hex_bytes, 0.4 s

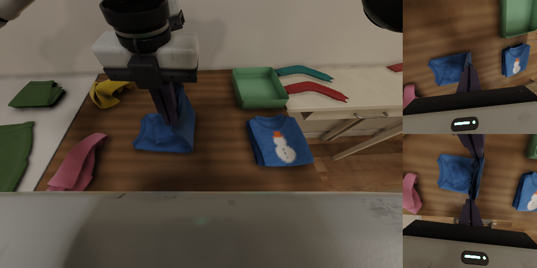R -71 247 194, 0 100 0, 100 0 -3, 3. L -70 247 329, 24 97 -8, 97 -24 -2, 4. Base. Head 0 58. Camera 423, 0 85 53, 100 0 0

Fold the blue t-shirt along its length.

8348E18027EC8048BEFFF82F93284F8137F0893FFF8008008C3800800
